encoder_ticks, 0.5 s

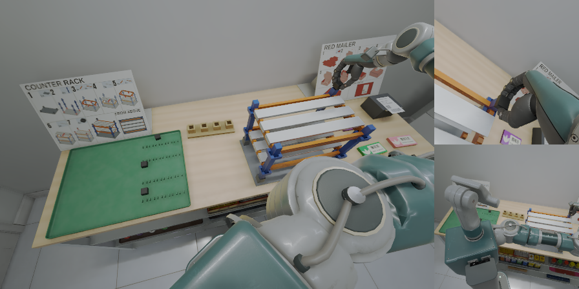R joints 92 121 -91 75 101 -55 -22, 209 -754 1156, 0 -1 -100, 88 -47 0, 22, tips 15 28 124, 23 65 126, 6 65 125, -10 43 56, -22 41 51. Torso joints 859. Base. Head -41 57. Camera 102 -54 1567, 41 -35 -84, -66 -76 0
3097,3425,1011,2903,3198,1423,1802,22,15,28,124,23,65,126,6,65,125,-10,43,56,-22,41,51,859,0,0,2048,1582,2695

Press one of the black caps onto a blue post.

3113,3427,980,2901,3210,1445,1792,6,16,42,120,22,57,123,6,59,123,-10,43,56,-22,41,50,859,0,0,2048,1584,2694
